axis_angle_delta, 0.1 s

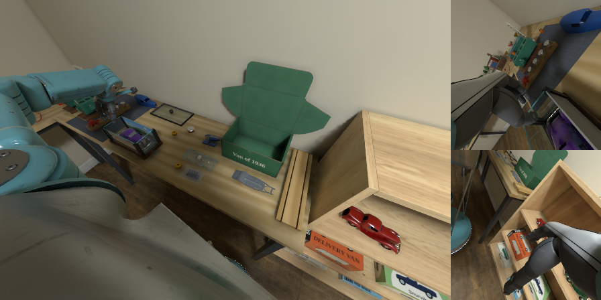R 200 -440 861, 0 1 -100, 77 64 1, 96, tips 15 -12 123, 21 106 124, 4 106 125. L 286 771 907, -26 1 -97, 7 -100 -3, 31, tips 15 -24 124, 22 -70 125, 4 -70 125. Base. Head 35 50. Camera 141 44 1332, 53 37 -77, 57 -82 0

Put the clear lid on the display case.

right position: 0.0 0.0 0.0
left position: 1.3 -0.4 2.1; rotation: 0.27 -0.90 -0.35 5.1; gripper: 3.1; thumb: 0.0 -0.1 0.0; index: 0.0 0.0 0.0; middle: 0.0 0.0 0.0
base: 0.0 0.0 0.0
head: -0.1 0.0
